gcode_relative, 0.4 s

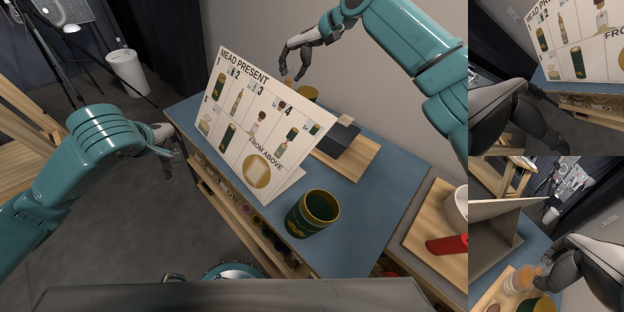R 680 -192 211, 0 0 -100, 75 66 0, 32, tips 15 24 124, 21 71 125, 4 72 125. L 433 159 124, 0 0 -100, -100 0 0, 96, tips 15 12 123, 21 -106 124, 4 -106 125. Base. Camera 162 -2 498, 58 -1 -81, -2 -100 0

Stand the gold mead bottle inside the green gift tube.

T1 G91 G1 X-0.3 Y-0.3 Z-4.9 A0.0 B0.0 C0.0 S32.1
T1 M100 (thumb) -0.1 -4.2 0.5
T1 M100 (index) 0.0 0.8 0.6
T1 M100 (middle) 0.0 -0.9 0.0
